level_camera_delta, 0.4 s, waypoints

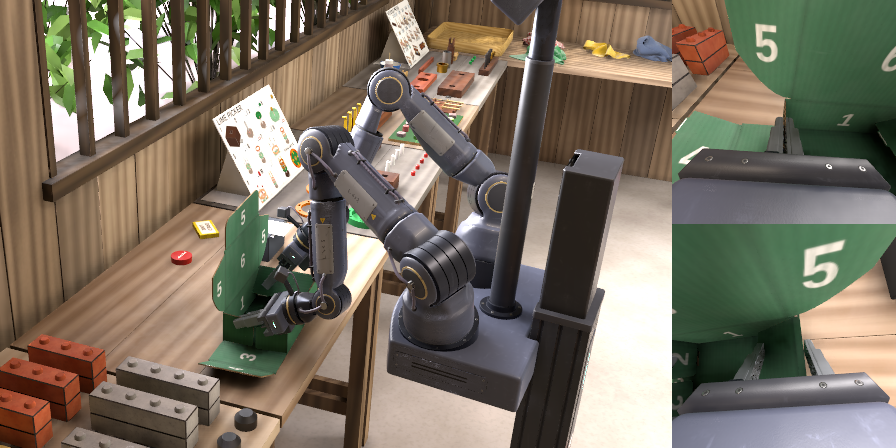R -97 969 1752, -58 81 4, 27 14 95, 56. L -153 969 1554, -87 43 24, 27 0 96, 2. Base. Camera 1030, 2 42 91, 100 -6 0

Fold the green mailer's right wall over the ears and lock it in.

R501523508516501496499 L500503501501501502498 B500500500
